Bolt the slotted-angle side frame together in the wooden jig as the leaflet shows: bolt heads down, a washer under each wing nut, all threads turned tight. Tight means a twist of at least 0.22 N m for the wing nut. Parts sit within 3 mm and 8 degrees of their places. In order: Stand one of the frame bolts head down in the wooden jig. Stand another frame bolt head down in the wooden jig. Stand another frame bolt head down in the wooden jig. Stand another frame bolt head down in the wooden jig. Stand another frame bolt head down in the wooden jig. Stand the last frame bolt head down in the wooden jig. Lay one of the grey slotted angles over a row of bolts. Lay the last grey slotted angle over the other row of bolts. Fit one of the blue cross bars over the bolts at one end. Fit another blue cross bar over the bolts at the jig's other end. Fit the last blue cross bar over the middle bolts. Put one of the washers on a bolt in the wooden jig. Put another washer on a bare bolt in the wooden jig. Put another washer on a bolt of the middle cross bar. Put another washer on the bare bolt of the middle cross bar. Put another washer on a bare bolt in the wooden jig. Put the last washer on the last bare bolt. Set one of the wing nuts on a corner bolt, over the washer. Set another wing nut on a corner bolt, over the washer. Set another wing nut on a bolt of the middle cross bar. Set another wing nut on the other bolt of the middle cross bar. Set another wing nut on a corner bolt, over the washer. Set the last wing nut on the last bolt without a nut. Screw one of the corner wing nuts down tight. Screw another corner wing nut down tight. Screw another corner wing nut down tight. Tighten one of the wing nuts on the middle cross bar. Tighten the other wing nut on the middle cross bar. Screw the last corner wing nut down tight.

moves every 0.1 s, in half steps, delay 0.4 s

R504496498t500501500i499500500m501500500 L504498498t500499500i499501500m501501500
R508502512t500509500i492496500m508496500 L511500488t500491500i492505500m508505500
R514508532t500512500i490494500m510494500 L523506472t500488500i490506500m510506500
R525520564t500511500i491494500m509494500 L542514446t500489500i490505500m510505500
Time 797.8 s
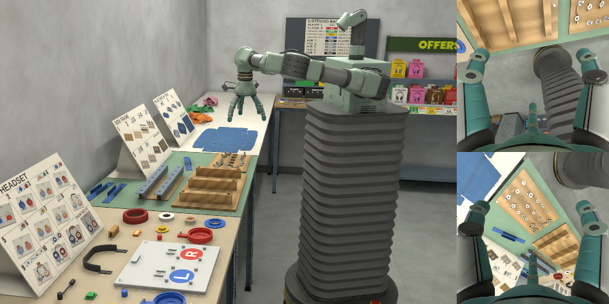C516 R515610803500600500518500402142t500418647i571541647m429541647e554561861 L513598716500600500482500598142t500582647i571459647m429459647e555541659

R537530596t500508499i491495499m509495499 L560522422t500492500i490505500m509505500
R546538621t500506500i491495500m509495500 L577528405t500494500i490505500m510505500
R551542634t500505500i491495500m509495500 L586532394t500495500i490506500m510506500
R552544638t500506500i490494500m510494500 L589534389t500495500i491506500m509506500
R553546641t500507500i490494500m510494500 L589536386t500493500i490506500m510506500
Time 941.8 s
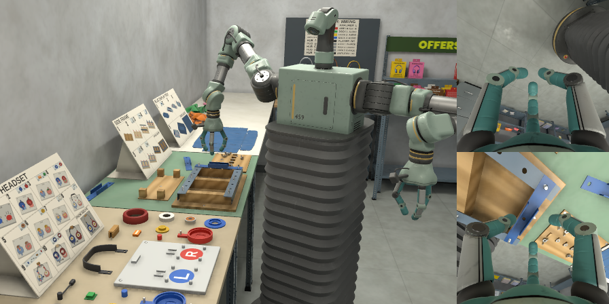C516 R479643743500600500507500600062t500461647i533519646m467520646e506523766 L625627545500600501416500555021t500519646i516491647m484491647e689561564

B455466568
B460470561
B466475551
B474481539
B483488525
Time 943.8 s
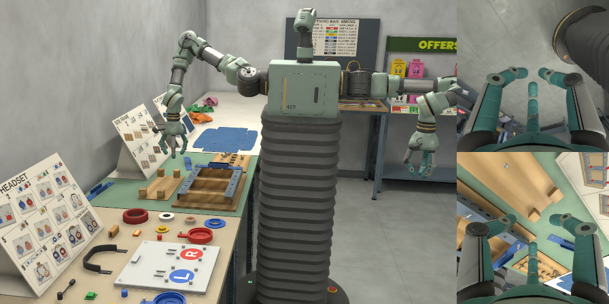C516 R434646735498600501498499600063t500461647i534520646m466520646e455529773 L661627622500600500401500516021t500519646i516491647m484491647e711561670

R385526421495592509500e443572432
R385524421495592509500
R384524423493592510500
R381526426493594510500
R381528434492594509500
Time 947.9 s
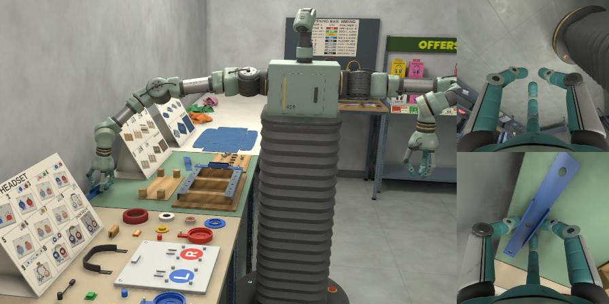C516 R364672698486599503596514475032t500467647i517511647m484510647e426573718 L660626622500600500401500516021t500519646i516491647m484491647e711561670

Ri494495499
Ri493495499
Ri493495498
Ri493495498
Ri496496498m501500500
Rt500510497i489492493m509495496
Rt500517494i482487486m517490490
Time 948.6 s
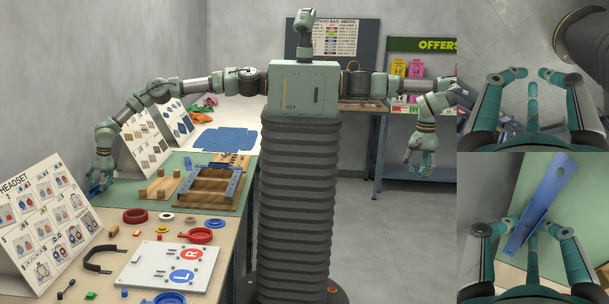C516 R365672698486599503596514475030t500465647i511508648m483509646e426573718 L660626622500600500401500516021t500519646i516491647m484491647e711561670

Rt500522492i477484482m521488487
Ri483484485m515490490
Ri485484487m515490490
R501492501i483485485
R501478501
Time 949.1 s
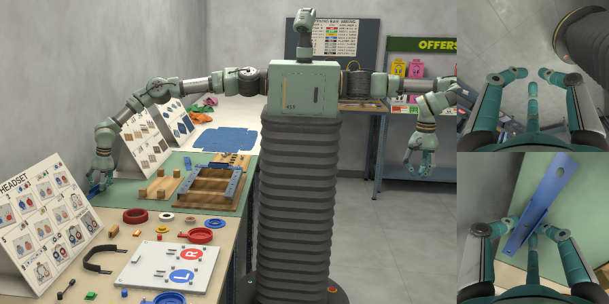C516 R364672698486599503596514475021t500465647i504507645m490507644e426573718 L660626622500600500401500516021t500519646i516491647m484491647e711561670

R504458501
R511438500499496499500
R524426498499490499500
R548434492500480497500
R572448484501470499500e513468574
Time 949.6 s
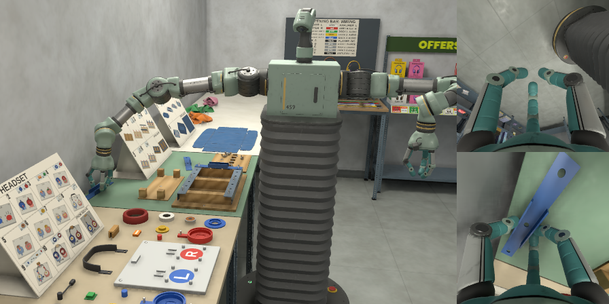C516 R364671698486599503596514475019t500466646i502507645m491507643e426572718 L660626622500600500401500516021t500519646i516491647m484491647e711561670

R595464476501460499500e512474573
R612472470500452497500e515480566
R625476468501446496500
R630478468501444496500
R633478468501442496500
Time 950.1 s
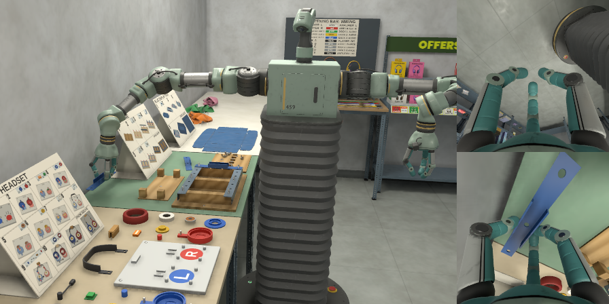C516 R372659696487599501598513485019t500467646i502507645m491507643e427563732 L660626622500600500401500516021t500519646i516491647m484491647e711561670

R634476466498442496500
R634476466498442496500e508490521
R633476468498442496500
R633478468499442499500
R633480468499442499500
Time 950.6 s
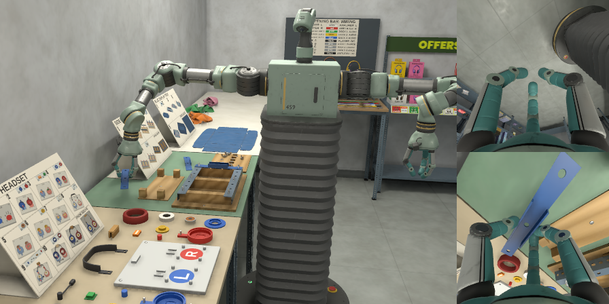C516 R398654689489599498596511525019t500467646i502507645m491507643e430558745 L660626622500600500401500516021t500519646i516491647m484491647e711561670

R634482466499442499500
R634484466499442499500
R633488468497442500500
R630492468494444500500
R616494463494446500500
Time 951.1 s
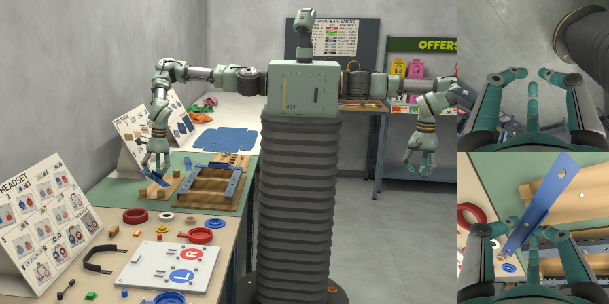C516 R428649681493599493575510565019t500467646i502507645m491507643e431556747 L660626622500600500401500516021t500519646i516491647m484491647e711561670

R597496453496448502500
R572500452497456500500
R555506461497466500500
R542510481499480499500
R525508499
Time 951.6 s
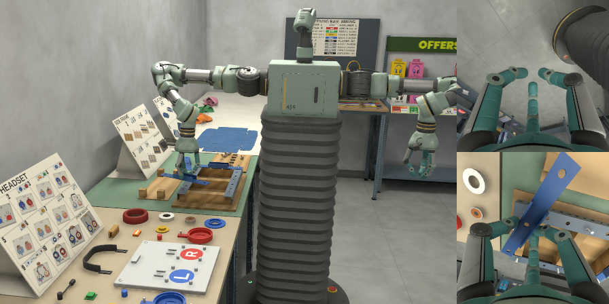C516 R457647673496599488540513591019t500467646i502507645m491507643e428559735 L660626622500600500401500516021t500519646i516491647m484491647e711561670

hold
R503498506
hold
hold
hold
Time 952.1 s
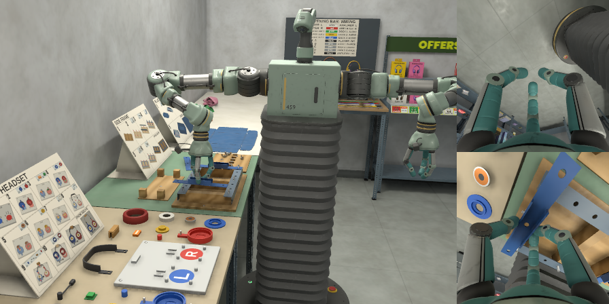C516 R470649666499599486517514598019t500467646i502507645m491507643e426566722 L660627622500600500401500516021t500519646i516491647m484491647e711561670

R499498499
R496498496 B498502500
R490496491499500501500 B495505500
R485494489 B492507500
R482494487 B490507500
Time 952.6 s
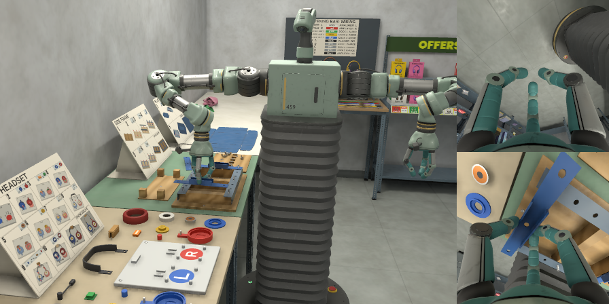C516 R470649666500599486517514598019t500467646i502507645m491507643e426566722 L660626622500600500401500516021t500519646i516491647m484491647e711561670

R481496485 B490508500
R478498483 B490508500
R478498480 B490508500
R481498482 B492506500
R487496488 B495504500
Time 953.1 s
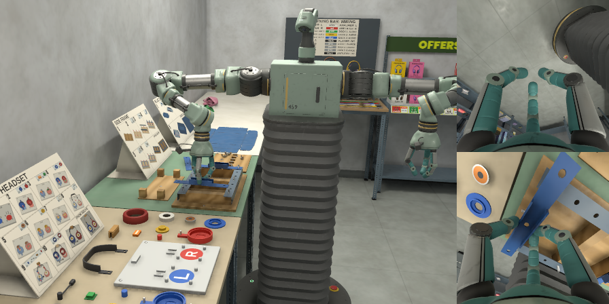C516 R470649666499599486517514598019t500467646i502507645m491507643e429566725 L663627624500600500401500516021t500519646i516491647m484491647e714561673

hold
hold
hold
hold
hold
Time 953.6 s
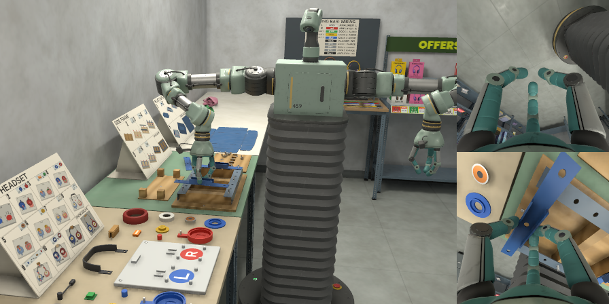C516 R471649666499599486517514598019t500467646i502507645m491507643e433566728 L668627628500600500401500516021t500519646i516491647m484491647e718561676

hold
R506500505500498500500
R509502508
R512506508499496499500
R513506509499496499500
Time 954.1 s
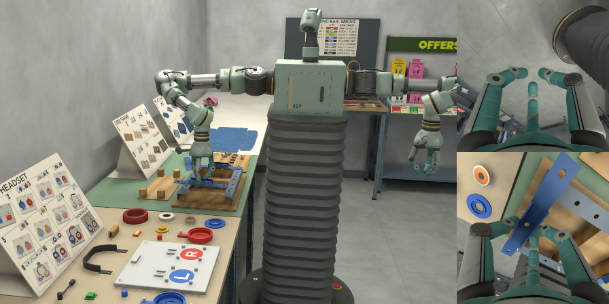C516 R470649666499599486517514598019t500467646i502507645m491507643e433566728 L668627628500600500401500516021t500519646i516491647m484491647e718561677

R513506509499496499500
R512506511500496500500
R512506511500496500500
R512506511500496500500
hold
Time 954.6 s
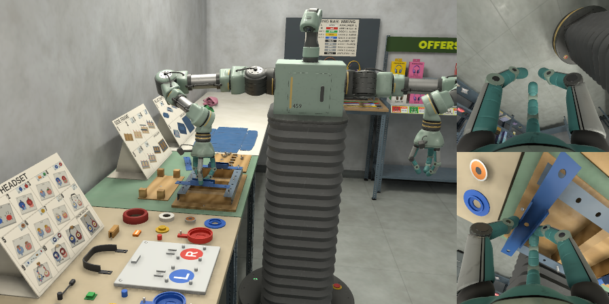C516 R472651667500599486515514598019t500467646i502507645m491507643e433567728 L668626628500600500401500516021t500519646i516491647m484491647e718561677

hold
hold
R501498501500498497500
R501500501
R500506500
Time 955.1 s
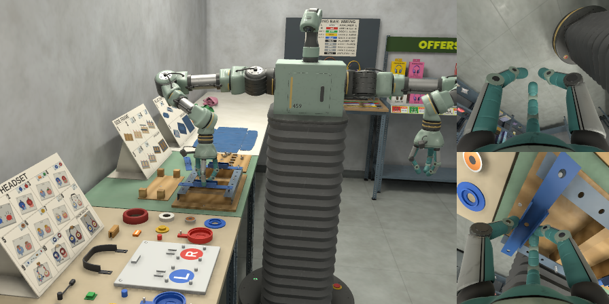C516 R474653669500599486512514598019t500467646i502507645m491507643e433567727 L668626628500600500401500516021t500519646i516491647m484491647e718561677

R501512501
hold
R500504503
hold
hold
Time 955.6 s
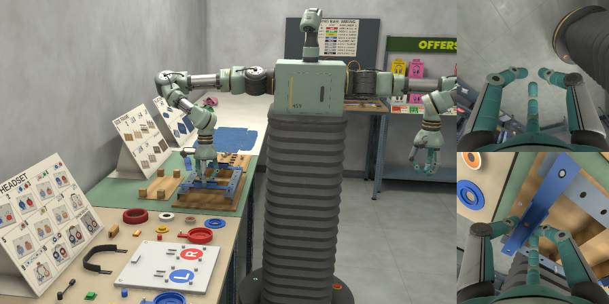C516 R475654668502599486512514598019t500467646i502507645m491507643e433567727 L668626628500600500401500516021t500519646i516491647m484491647e718561677

hold
R501504501
R501510501
R501516501
R499516501t500515496i487488490m511492493
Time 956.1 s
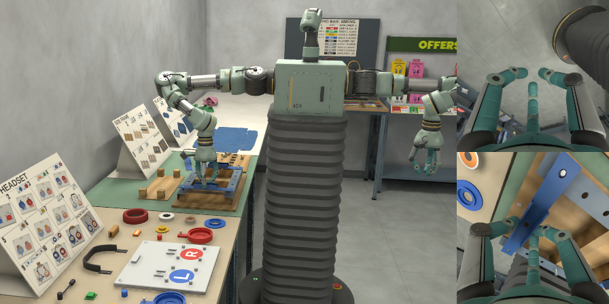C516 R475655669502599486512514598019t500467646i502507645m491507643e433568727 L668626628500600500401500516021t500519646i516491647m484491647e718561677

R500510503t500505499i495496497m504497498
R500504503t500499500i501500500m499500500
Rt500498500i502501500m498501500
Rt500497500i503502500m497502500
Rt500497500i504502500m497502500
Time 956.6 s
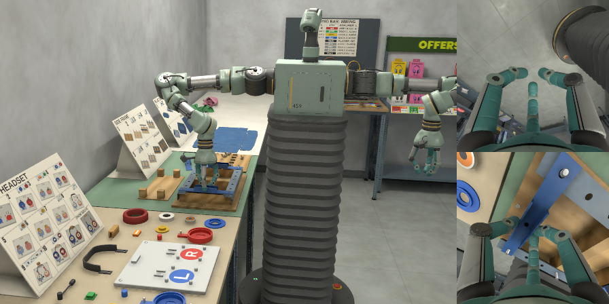C516 R474658668502599486512514598020t500466646i502507645m491507643e433569725 L668626628500600500401500516021t500519646i516491647m484491647e718561677

Rt500488500i522509501m483509502
Ri527511501m480510502
Rt500494500i524509501m482509502
Rt500502499
R501494501t500505500m495502501
R501480501t500506500
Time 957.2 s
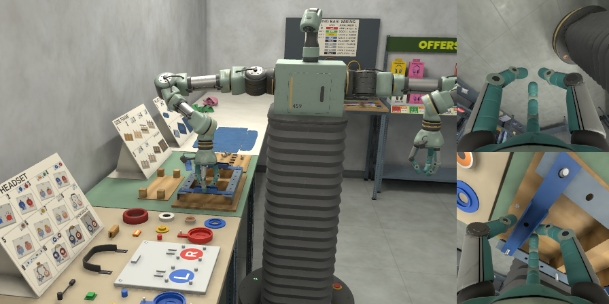C516 R475659668502599486512514598033t500460647i509511645m485511644e433569725 L668627628500600500401500516021t500519646i516491647m484491647e718561677

R500460500501500501500t500505500
R500440500511500502500
R500428500520500502500t500502500
R500432500523500502500
R500446500518500501500
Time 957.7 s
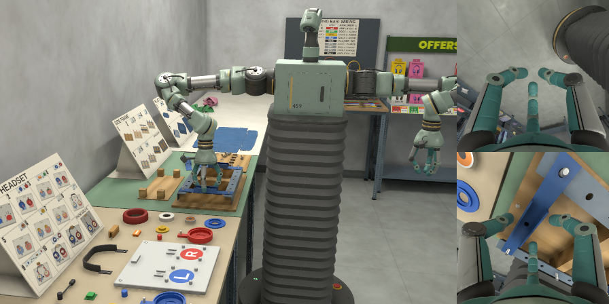C516 R475658668502599486512514598064t500457647i533520646m467519647e433569726 L668627628500600500401500516021t500519646i516491647m484491647e718561677

R501468501
R501484501506500500500
hold
hold
hold
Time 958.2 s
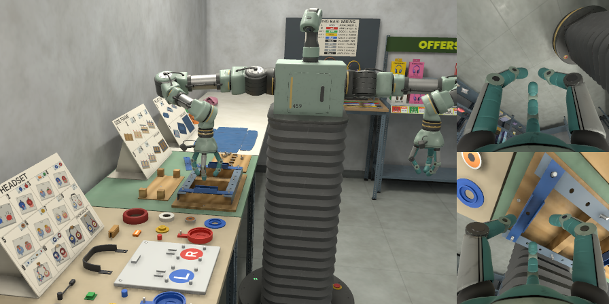C516 R474644668500600497512503599062t500461647i533520646m467519647e433567724 L668627628500600500401500516021t500519646i516491647m484491647e718561677

hold
B500501496
B501502490
B502503483
B503505476
B503506468
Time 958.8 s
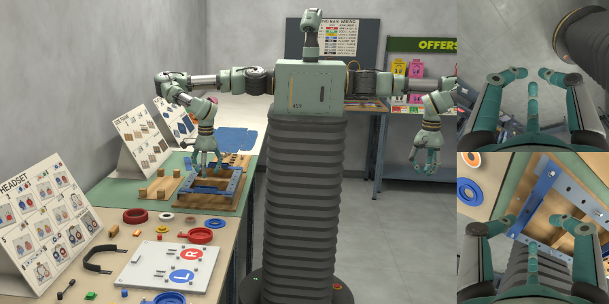C516 R475643668500600500512500599062t500461647i533520646m467519647e433567723 L668626628500600500401500516021t500519646i516491647m484491647e718561677

B504508461
B505509455
B505510450
B506511444
B507512438
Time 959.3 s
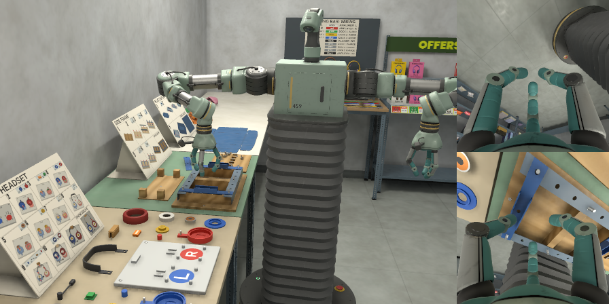C516 R473643675500600500519500598062t500461647i533520646m467519647e435567732 L662626621500600500403500523021t500519646i516491647m484491647e717561665

B507513433
B507513429
B508514425
B509515422
B509516420
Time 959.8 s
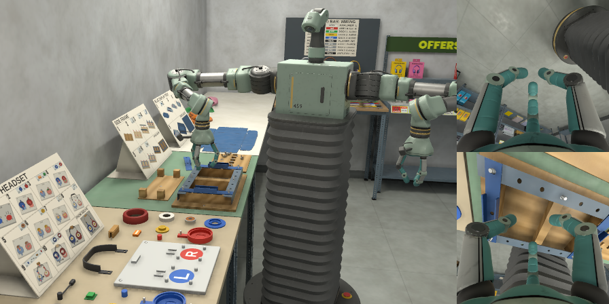C516 R470643693500600500538500593062t500461647i533520646m467519647e444567756 L646626602500600500409500542021t500519646i516491647m484491647e707561635

B509516417
R501498501 B510516416
B510516415
B509516415
B509516415
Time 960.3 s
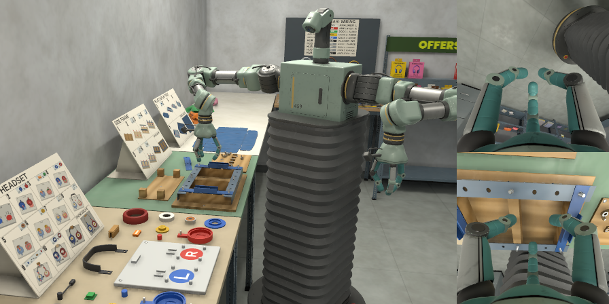C516 R473643718500600500562500578062t500461647i533520646m467519647e466567786 L616626582500600500424500566021t500519646i516491647m484491647e684561597

B510516417
B509516419
B509515421
B508515423
B508514427
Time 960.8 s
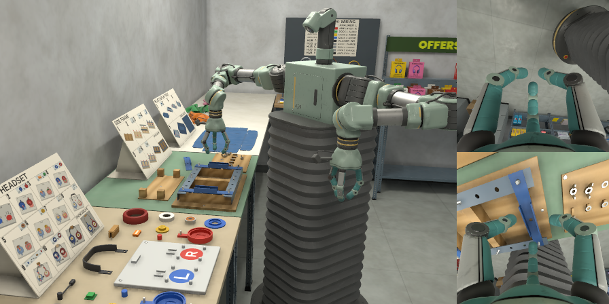C516 R484643745500600500584500555062t500461647i533520646m467519647e499567812 L577627571500600500449500586021t500519646i516491647m484491647e647561563

B507513432
B507512436
B507511441
B506511447
B505510453
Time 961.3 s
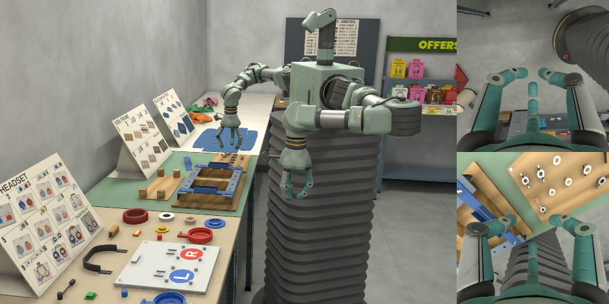C516 R501643765500600500596500528062t500461647i533520646m467519647e535567825 L540627571500600500476500597021t500519646i516491647m484491647e605561544

B504508459
B503506465
B503505472
B502504479
B501503487
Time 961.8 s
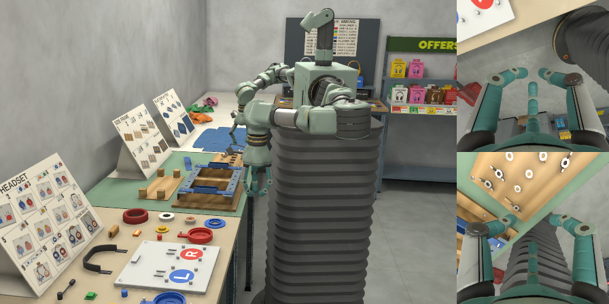C516 R517643776500600500600500507062t500461647i533520646m467519647e563567827 L514627578500600500497500600021t500519646i516491647m484491647e571561538

B501501494
hold
hold
R479504505500498500500t500499500i501500500m499501500
R452510510
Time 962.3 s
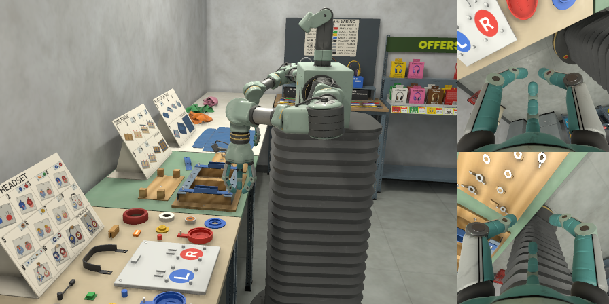C516 R525643780500600500600500498062t500461647i533520646m467519647e575567826 L503627584500600500507500600021t500519646i516491647m484491647e556561538

R414520516500494500500
R386528520500492500500
R364532524500490500500
R355534527501490501500
R353534527501490501500
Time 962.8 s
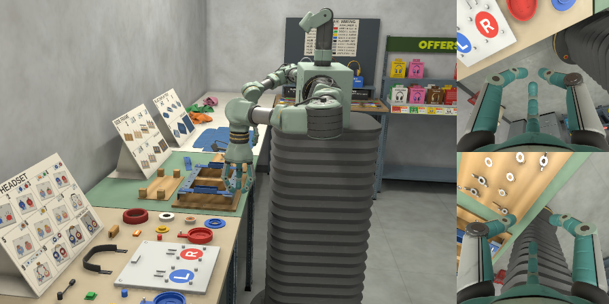C516 R522643781500600500600500498063t500460647i534520646m466520647e573568826 L503626584500600500507500600021t500519646i516491647m484491647e555561538

R353536527500490503500
R353536527500490503500
R353536527500490503500
R358536527501492501500
R371536525501492501500
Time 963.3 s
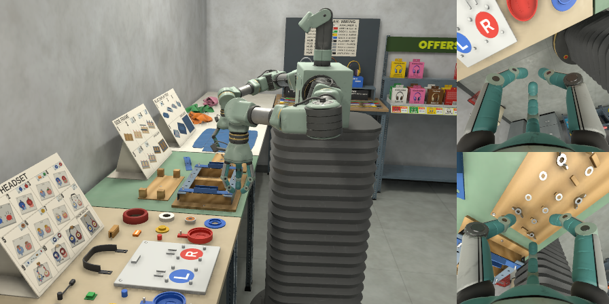C516 R492651786501600500600499505064t500460647i534520646m466520647e551576820 L503627584500600500507500600021t500519646i516491647m484491647e555561538

R399530518503494503500
R430522514503494503500
R462512509
hold
hold
